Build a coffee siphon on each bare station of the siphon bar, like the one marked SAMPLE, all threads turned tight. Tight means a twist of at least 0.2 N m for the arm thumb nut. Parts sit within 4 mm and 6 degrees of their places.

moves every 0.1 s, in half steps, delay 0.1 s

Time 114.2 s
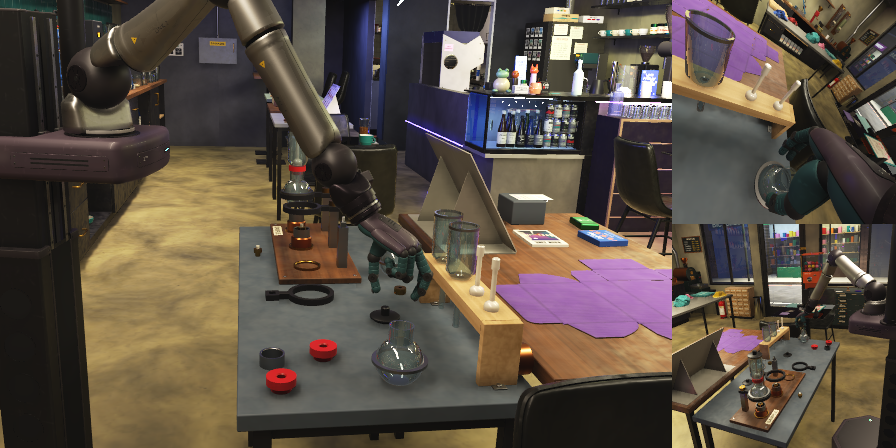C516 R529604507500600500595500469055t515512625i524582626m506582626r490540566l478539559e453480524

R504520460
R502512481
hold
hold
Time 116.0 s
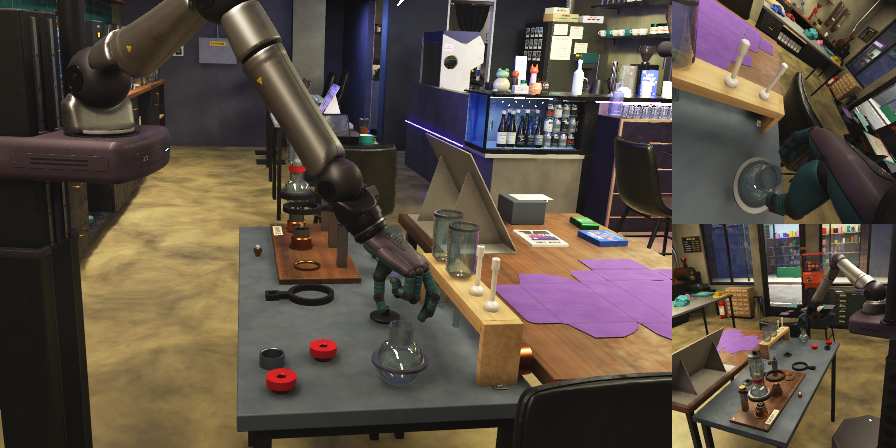C516 R530609501500600500595500469055t515512625i524582626m506582626r490540566l478539559e454486520

R499548502
R500540500
R497530501
R498516499
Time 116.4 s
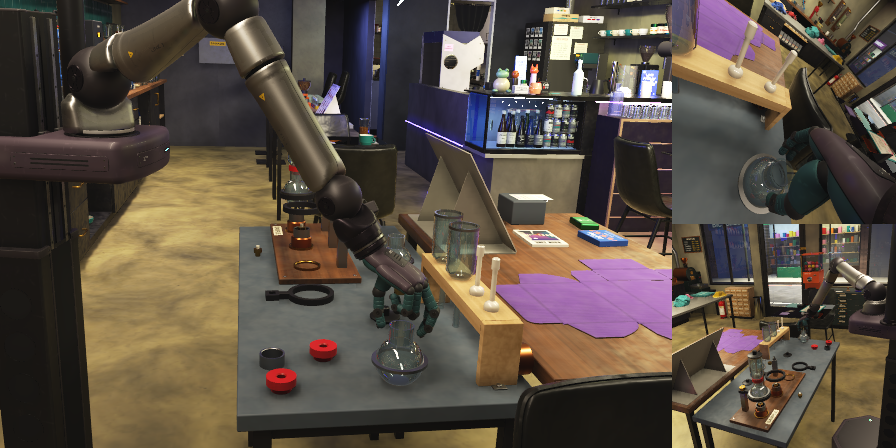C516 R530616501500600500595500469055t515512625i524582626m506582626r490540566l478539559e456491519

hold
hold
R497500501t500502500m500499500
Ri500498500
Rt500501500i500499500
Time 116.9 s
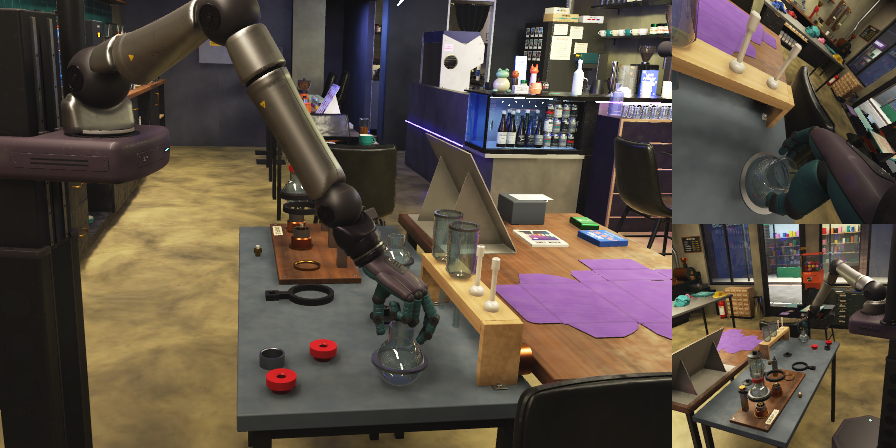C516 R530618501500600500595500469052t515513625i524581626m506581626r490540566l478539559e456492518

Rt500507499i500497500m500497499r500500499
Rt500501500i500499500m500499500r499500500
Rt500508499i500495499m500495499r500500499l500500499
Rt500504500i500495500m500495500r500500501l501500500
Ri500495500m500495500
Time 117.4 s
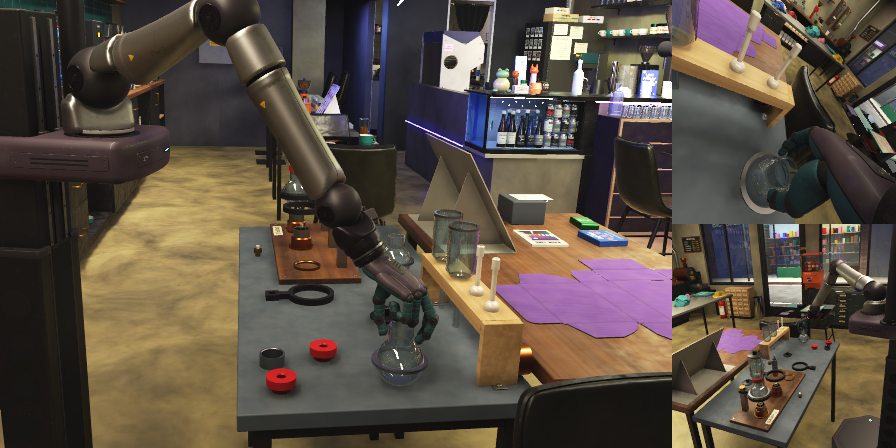C516 R530618501500600500595500469043t515519624i524577625m506577625r490540566l478539559e456492519

Rt500502500i500496500m500496500l500500501
Rt500506499r500500499l500500499
Rt501516497i499494499m500494498r500500497l500500498
Rt502522494i499491498m500491497l501500497
Rt502520495r500500497
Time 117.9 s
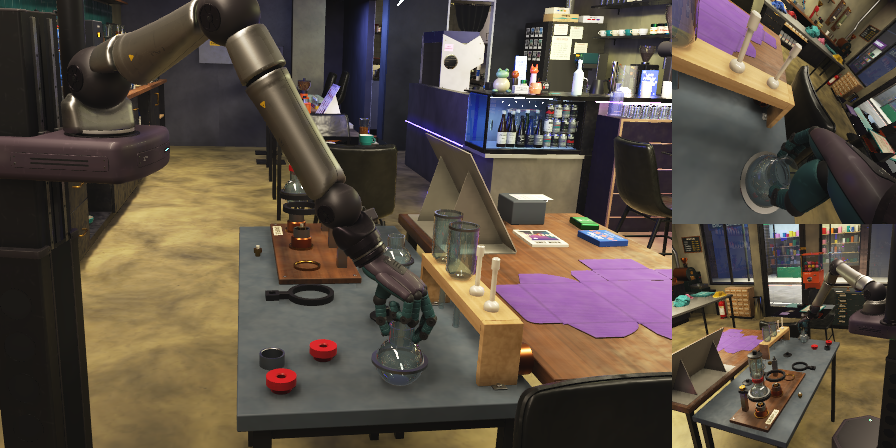C516 R530618501500600500595500469036t515522624i524573625m506574625r490540565l479539558e456492519

Ri499489498m500489497r500500497l501501497
Rt501517496i499490498m500490497r500500497
Rt501516497i499491499m500491498r500500497l500500498
Rt501515497i499492499m500492498r500500497l500500498
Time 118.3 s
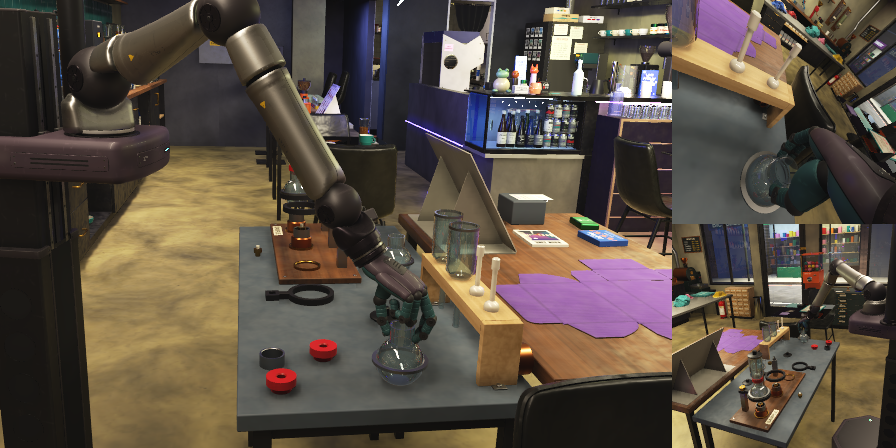C516 R530618501500600500595500469036t515523624i524573625m507573625r490540561l479540555e456492518

Rt501513497i499493499m500493498l500500498
Rt500512498i499495499m500494499r500501497l500501498
R497490501t500509498i499496499m500496499
R497478501t500508499l500501499
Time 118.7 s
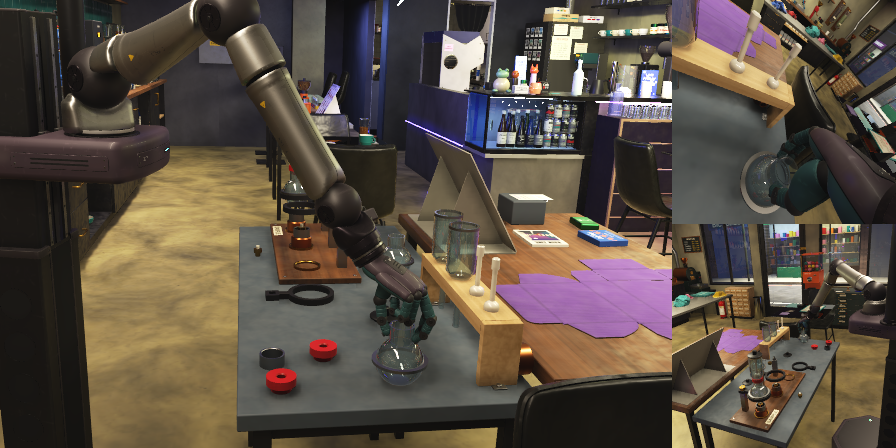C516 R530618501500600500595500469036t515522624i524573625m507573625r490541558l479540552e456492519

R494464515500498500500t500507499i499496499r499501499l500501499
R487456540500494500500t501508499
R479454574500488500500r499501499
R469458605500484500500t501510498r500502499
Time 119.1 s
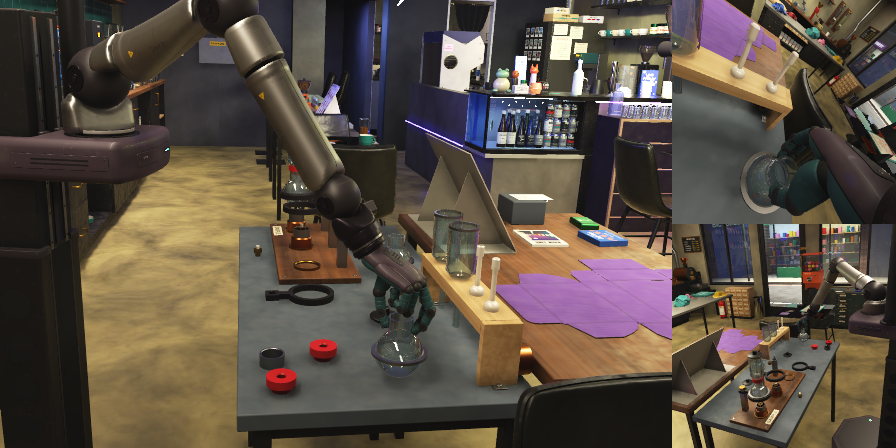C516 R529613504500600500595500470037t515521624i523573625m507573625r490542557l478541551e454486521

R464462622500482500500
R460466631500480500500
R458468635500478500500t500510498i500495499m500495498e495452550
R458470635500478500500t500511498e496456553
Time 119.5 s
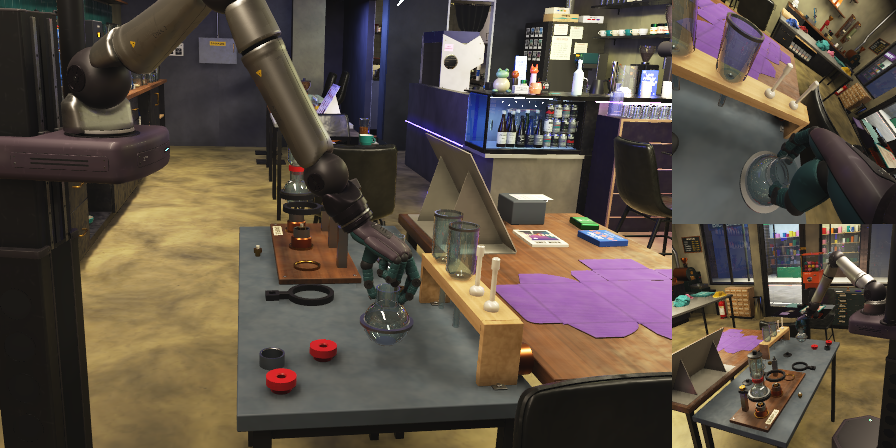C516 R524607524500600500598500480037t515522624i523573625m507574625r490543556l478541551e454476530

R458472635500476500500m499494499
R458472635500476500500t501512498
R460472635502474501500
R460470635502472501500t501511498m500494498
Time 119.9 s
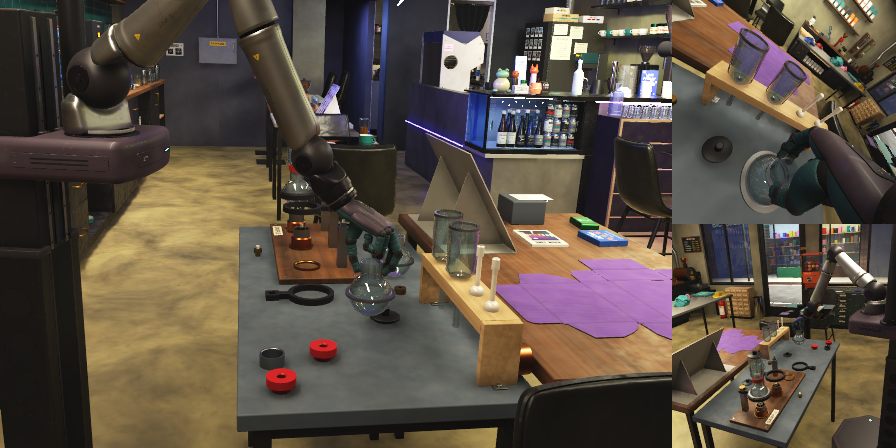C516 R517602546501600500600499494036t515522624i524573625m506574625r490543556l478541551e453470539

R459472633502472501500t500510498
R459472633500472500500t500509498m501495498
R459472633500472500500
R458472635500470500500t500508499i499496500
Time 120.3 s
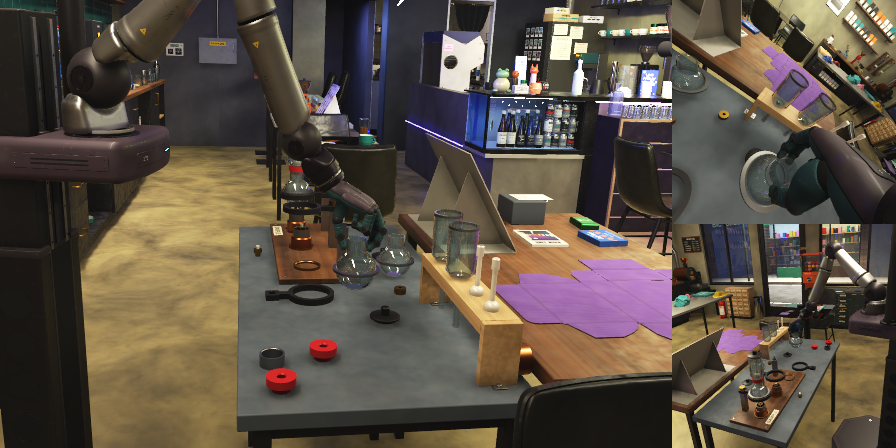C516 R511598569500600500600500510036t515522624i524573625m506573625r490543556l478541551e452464550

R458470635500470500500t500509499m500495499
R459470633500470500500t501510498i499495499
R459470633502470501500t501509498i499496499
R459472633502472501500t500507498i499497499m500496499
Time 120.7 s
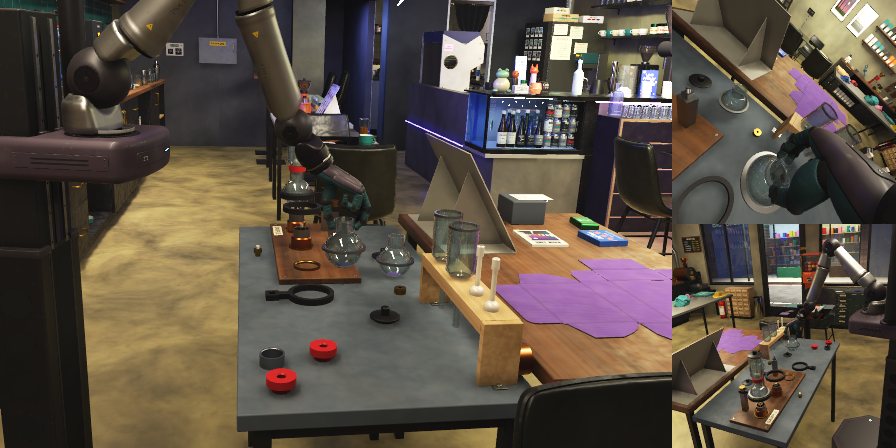C516 R505593591500600500596500527036t515522624i524573625m506573625r490543556l478541551e450460563

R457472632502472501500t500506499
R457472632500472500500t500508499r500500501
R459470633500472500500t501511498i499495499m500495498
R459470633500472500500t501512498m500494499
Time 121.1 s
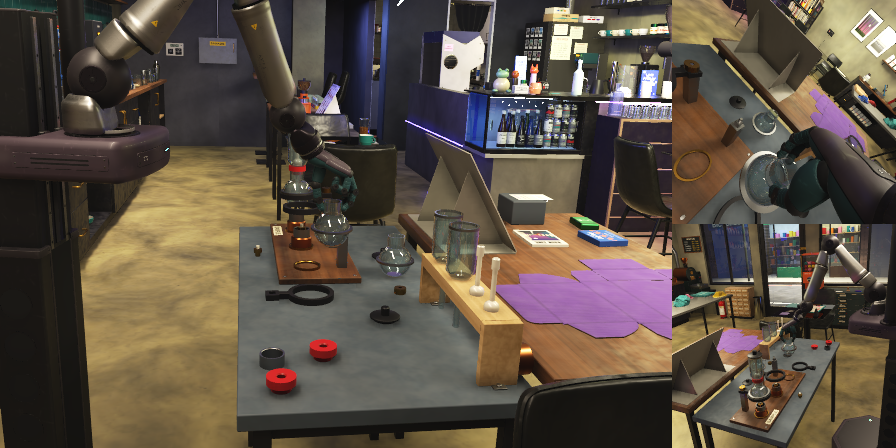C516 R498589613500600500591500542037t515522624i524573625m506573625r490543556l478541551e445457576

R459470633502474501500t501511498r500500499
R459470633502474501500
R457472632500476500500
R459470633501476498500t500509498m501495498
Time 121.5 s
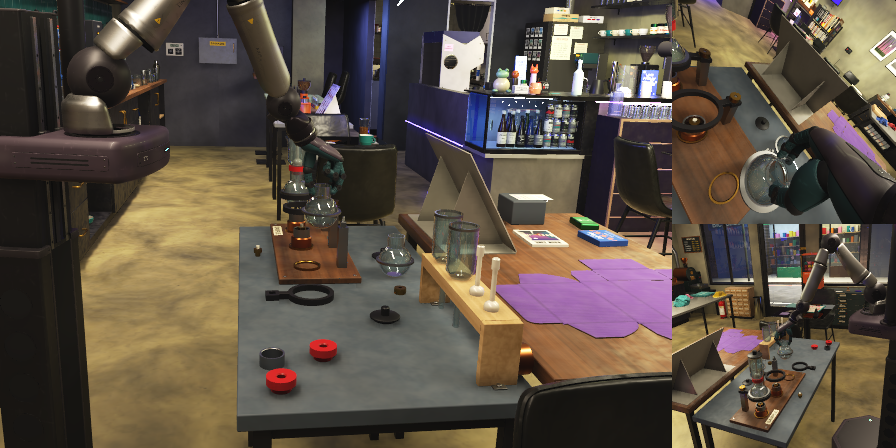C516 R492585636499600501583500555036t515522624i524573625m506573626r490543556l478541551e439455589

R458472635501478498500t500508498i499496499
R459474633501478498500i499496500m501496499
R458478630500480500500m500496499
R460482626500482500500t500512498i499495500m500495499
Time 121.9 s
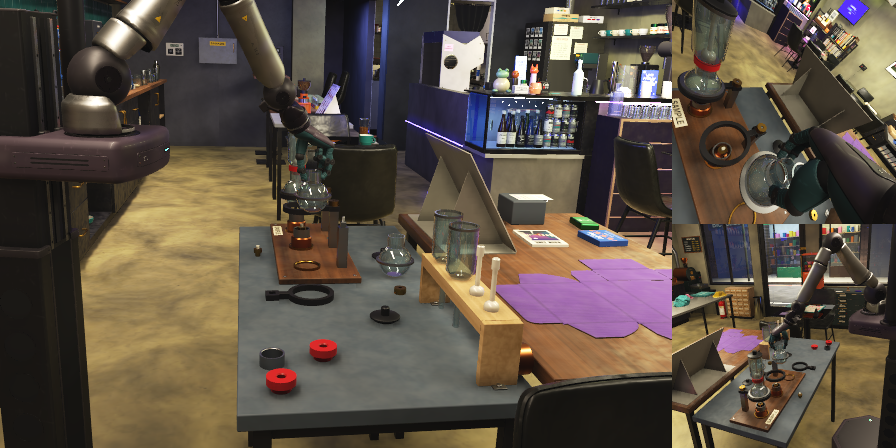C516 R485581658500600500575500566037t515522624i524573625m506573625r490543556l478541551e430456604

R464492611502488501500t500511498i499495499
R472502584503492499500t500510498
R481508553t500508499i499496499m500495498
R488508527t500507499
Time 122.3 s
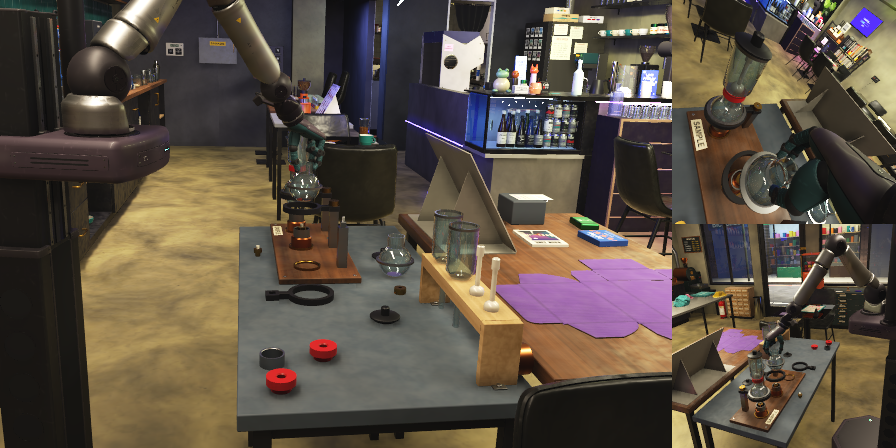C516 R480580676500600501570500571036t515522624i524573625m506574626r490543556l478541551e424460614

R494504513m500496499
hold
Rt501509499
R499498497500500500500
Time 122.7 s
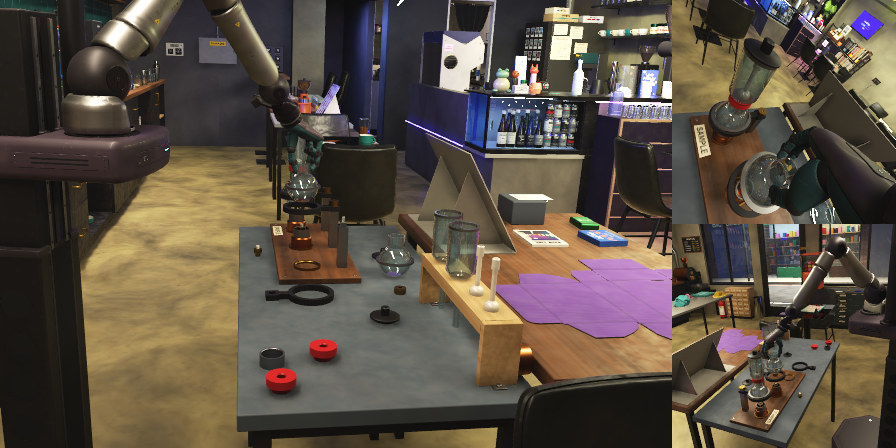C516 R479581679500600501570499571037t515521624i524573625m506573625r490543556l478541551e423461616

hold
hold
Rt500506499i499497500
R496496498t500505499i499498500m501497499r500500501l500500501
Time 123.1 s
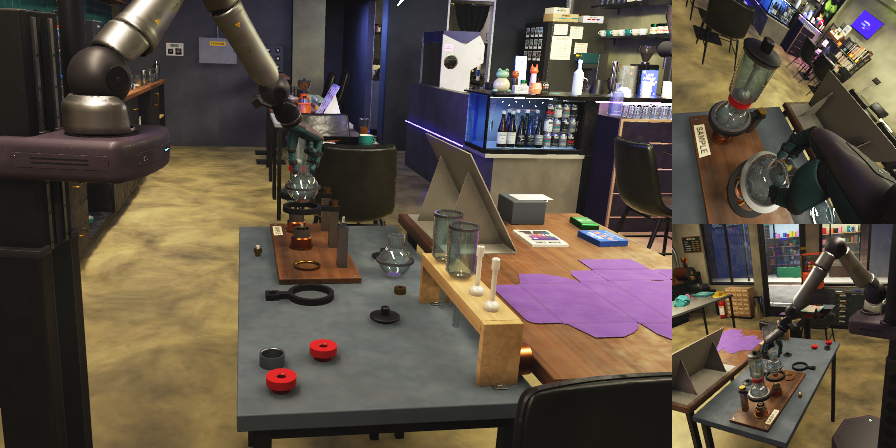C516 R479581679500600501570499571036t515522625i524573625m506573625r490543556l478541551e423461616

Rr500499502
Rt500504499m501498499r500499502l501499502
Rm500498499r500499502l501499502
Rt500505499
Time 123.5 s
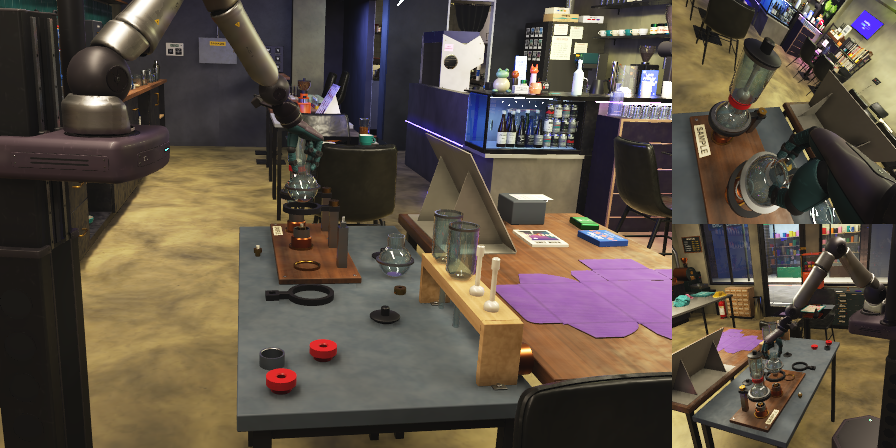C516 R479581679500600501570499571038t515521624i524573626m507574625r490542558l479541553e423461616

R498498495t500509498i499496499m500496499
Rt500511498i499495499m500495499r500501499l500501499
Rm500494499r500501498
Rt501511498i500494499l500501498
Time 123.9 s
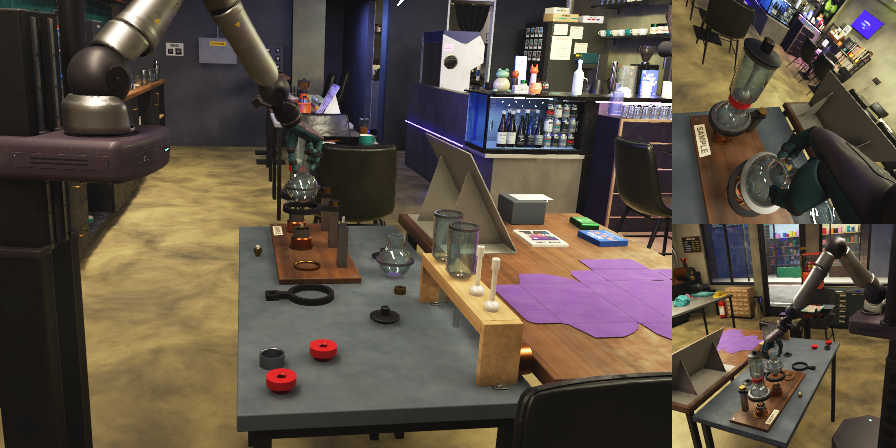C516 R479581679500600501570499571037t515522624i523573625m506574625r490542558l479541553e423461616

Rr499500498
Rt501510498i499495499
Rm500495498
R497500497t501509498i499496499
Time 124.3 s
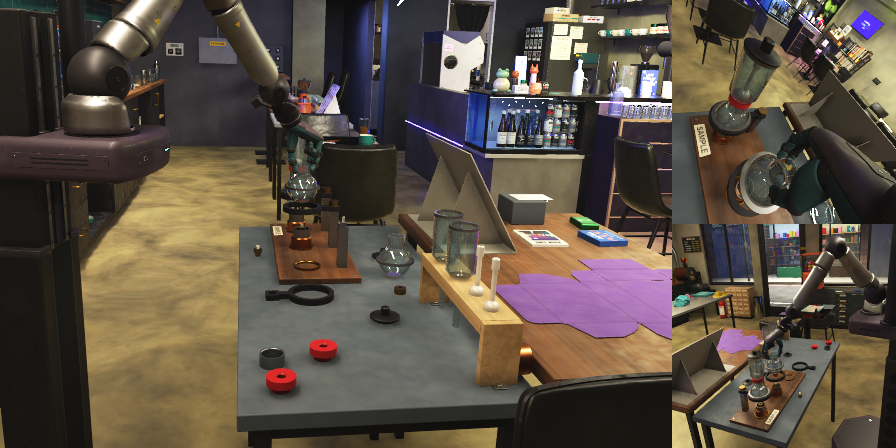C516 R479581679500600501570499571036t515522624i523573625m506573625r490543556l478541551e423461616

R499514497m500496499r500501499
R499530497
R499544497t501512498i499495499m500494498
R499546497t501513498i499494499
